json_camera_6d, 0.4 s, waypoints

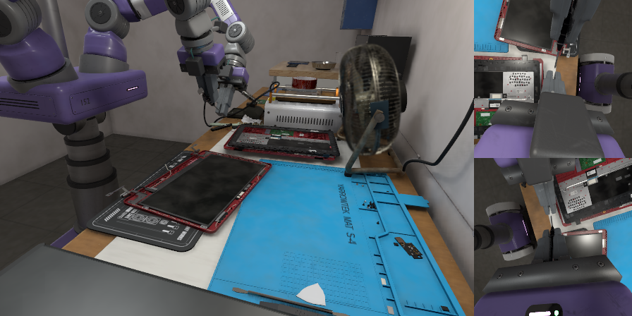R -66 -155 700, 13 70 70, 93 16 -33, 10. L -42 -130 780, -23 96 -16, -93 -17 33, 3. Camera 298, 2 -91 -41
{"right": {"position": [-0.066, -0.155, 0.700], "rotation": [0.349, -0.698, 0.626, 0.928, 0.164, -0.334], "gripper": 0.010}, "left": {"position": [-0.042, -0.130, 0.780], "rotation": [-0.293, -0.222, -0.930, -0.929, -0.166, 0.332], "gripper": 0.003}}

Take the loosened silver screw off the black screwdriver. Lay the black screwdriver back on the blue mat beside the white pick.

{"right": {"position": [-0.054, -0.144, 0.677], "rotation": [0.460, -0.705, 0.540, 0.864, 0.215, -0.455], "gripper": 0.000}, "left": {"position": [-0.042, -0.130, 0.780], "rotation": [-0.296, -0.217, -0.930, -0.928, -0.167, 0.334], "gripper": 0.006}}
